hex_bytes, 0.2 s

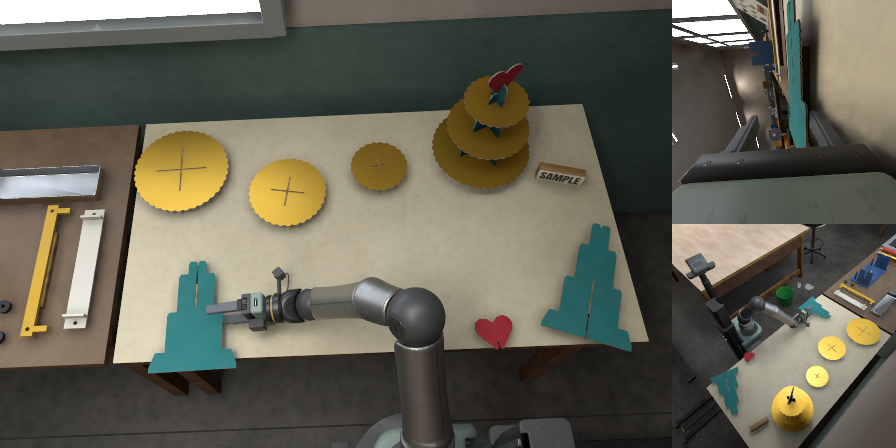R -312 1262 392, -99 14 -6, 14 99 1, 73. Base. Camera 1314, -3 90 44, 100 3 0

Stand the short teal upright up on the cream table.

8007E78C57FD8017E6563800800800
